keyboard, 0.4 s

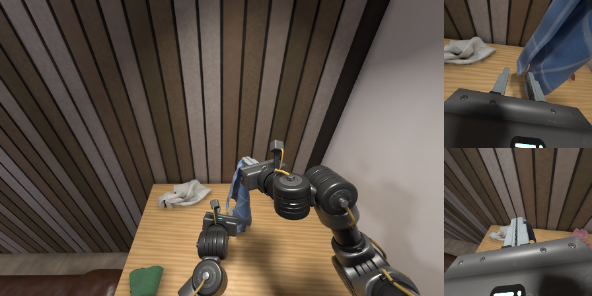R 76 396 440, -32 34 88, 94 0 34, 2. L 11 641 433, 16 50 85, 98 0 -19, 36. Base. Head 0 38. Camera 1610, 0 62 79, 100 0 0

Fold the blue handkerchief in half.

R> x2 L> d3 f4 w18 x3
